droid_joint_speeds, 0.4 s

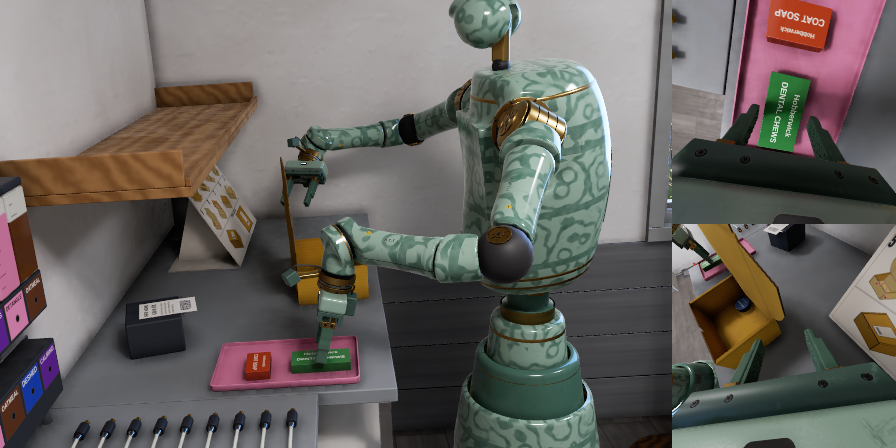R joints 54 59 -49 89 130 -68 -38, 549 -266 158, 30 73 -62, 92 -39 -1, 57. L joints 38 59 -43 106 82 -94 64, 479 359 41, 25 1 -97, 0 -100 -1, 67. Torso joints 335. Base. Camera 422 1560 648, 1 -96 -29, -100 1 -6

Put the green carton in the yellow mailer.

[0.00, 0.00, 0.00, 0.00, 0.00, 0.00, 0.00, 0.48, -0.05, -0.04, -0.01, -0.06, -0.09, 0.09, -0.06, 0.39, 0.000, 0.000, 0.000, 0.000]
